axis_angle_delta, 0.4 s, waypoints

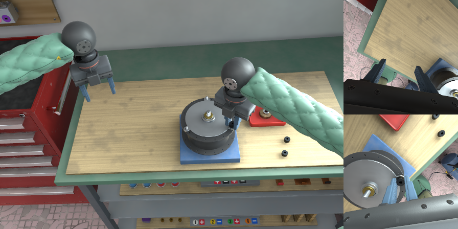R 625 -400 156, -1 0 -100, -69 -73 0, 18. L 740 -4 249, 0 0 -100, 23 -97 0, 70. Camera 57 -214 930, 63 0 -77, -10 -99 -8

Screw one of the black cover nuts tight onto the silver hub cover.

right position: 0.2 0.0 0.0; rotation: -0.01 -0.01 -1.00 50.6; gripper: 0.0
left position: 0.0 0.0 0.0
